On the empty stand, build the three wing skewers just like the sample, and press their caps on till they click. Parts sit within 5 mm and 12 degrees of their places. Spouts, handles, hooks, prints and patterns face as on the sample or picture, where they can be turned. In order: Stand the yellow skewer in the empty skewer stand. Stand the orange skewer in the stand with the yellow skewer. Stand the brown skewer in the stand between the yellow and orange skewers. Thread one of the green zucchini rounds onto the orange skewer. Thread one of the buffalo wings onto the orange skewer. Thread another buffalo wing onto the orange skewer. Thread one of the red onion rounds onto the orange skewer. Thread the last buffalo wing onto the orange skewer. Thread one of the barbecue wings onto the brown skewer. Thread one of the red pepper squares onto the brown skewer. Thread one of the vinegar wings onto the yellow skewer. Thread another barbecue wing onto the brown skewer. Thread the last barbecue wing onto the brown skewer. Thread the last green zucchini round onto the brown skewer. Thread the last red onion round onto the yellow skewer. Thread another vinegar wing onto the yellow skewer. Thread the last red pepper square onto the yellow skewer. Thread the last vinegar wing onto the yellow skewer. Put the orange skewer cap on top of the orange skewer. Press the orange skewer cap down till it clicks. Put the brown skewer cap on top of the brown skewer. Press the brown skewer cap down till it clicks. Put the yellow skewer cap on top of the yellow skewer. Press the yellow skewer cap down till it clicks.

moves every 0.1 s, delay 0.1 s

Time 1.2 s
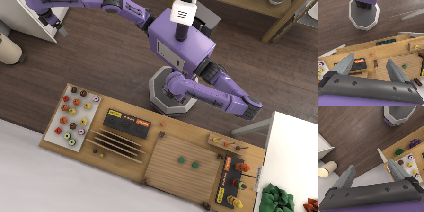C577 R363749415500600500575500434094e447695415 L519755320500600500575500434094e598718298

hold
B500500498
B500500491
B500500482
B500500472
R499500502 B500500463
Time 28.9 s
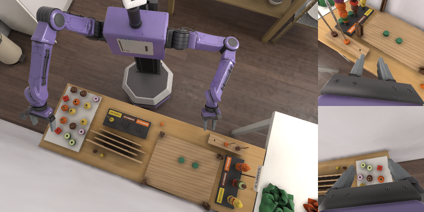C577 R352765283480579442405500532094e384694392 L576798283504571430400500494039e601770401

L568506471500494500500
L561518467500495499500
L547528466
L531533469499498499500
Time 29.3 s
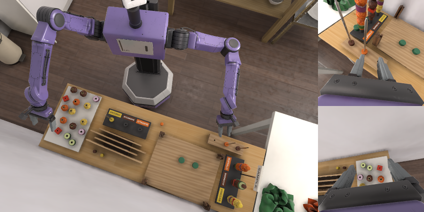C577 R352765283480579442405500532094e384694392 L597801274508571430401500489039e602766397

L516528478
L506518488
hold
hold
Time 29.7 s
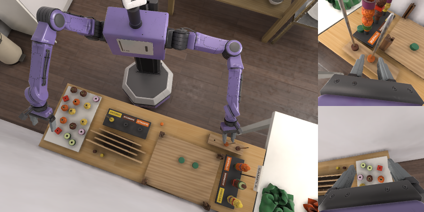C577 R352765283480579442405500532094e384694392 L603809267509571430401500487039e601759389

hold
hold
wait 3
L499500500
L498500500
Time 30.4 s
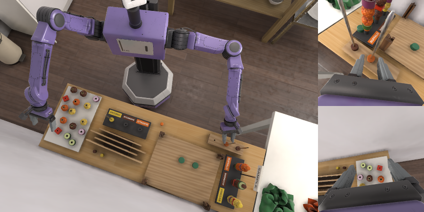C577 R352765283480579442405500532094e384694392 L603809267509570430401500487039e601758389

hold
hold
hold
L500501499
L500506494
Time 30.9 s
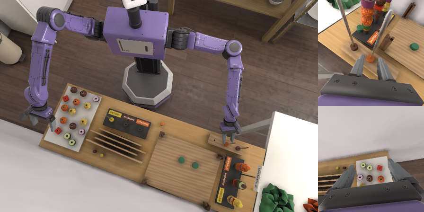C577 R352765283480579442405500532094e384694392 L602809267509570430401500487039e601758389

L500512489
L500517485
L501517484
L501513488
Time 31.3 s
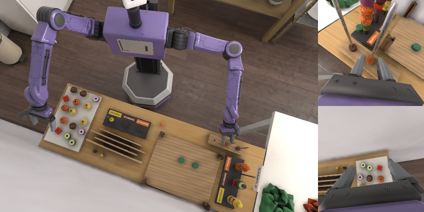C577 R352765283480579442405500532094e384694392 L602812264509571430401500487039e600755385

hold
L500502498
L500500500500500500481
hold
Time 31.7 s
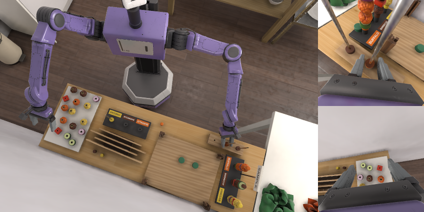C577 R352765283480579442405500532094e384694392 L603815261509570430401500487039e598752380

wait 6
L501500500
hold
hold
hold
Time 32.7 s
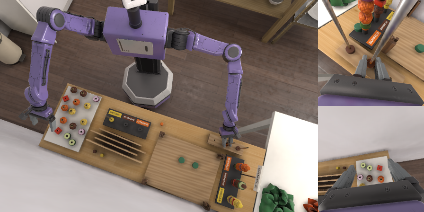C577 R352765283480579442405500532094e384694392 L603815261509571430401500487026e598752380

L500487500
L499473501
L493454503
L484446508
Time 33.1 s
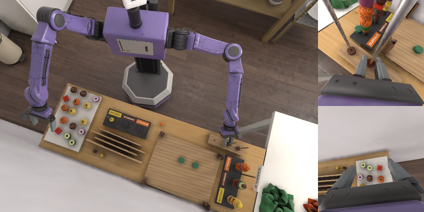C577 R352765283480579442405500532094e384694392 L603811261509571430401500487026e599752381

L467453515500503500500
L452467522500506500500
L440484527500508500500
L434495530500508500500
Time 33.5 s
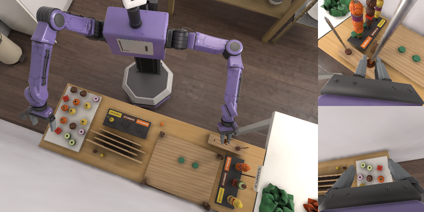C577 R352765283480579442405500532094e384694392 L593797266507571429400500491026e601755387

L432501531500508500500
L431503531500508500500
L430503530500508500500
L429504528500508501500
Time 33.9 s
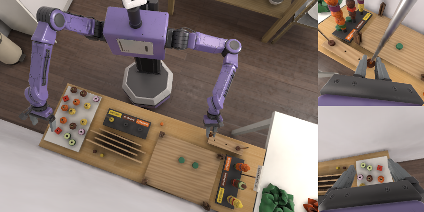C577 R352765283480579442405500532094e384694392 L571797276501570429400500499026e601762392

L428504525501508501500
L427504523501509500500
L427504520501509500500
L426505517500509500500
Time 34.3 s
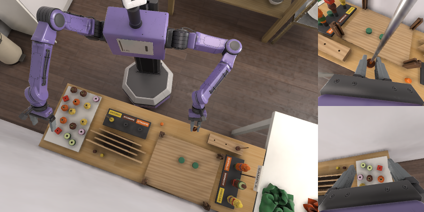C577 R352765283480579442405500532094e384694392 L549798283495571429400500508026e601760391

L426504514500508501500
L425504511500509501500
L425504508500509501500
L424504505500509500500e462461447
